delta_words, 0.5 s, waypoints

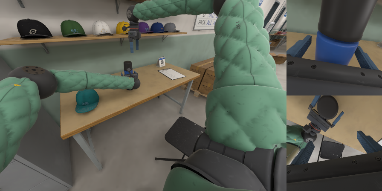R -65 148 805, -1 100 0, 26 0 97, 110. L -137 350 832, -35 -1 94, 94 0 35, 110. Camera 508, 0 59 81, 100 0 0

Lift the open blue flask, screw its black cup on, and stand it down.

R right 0 L right 21 up 10 near 67
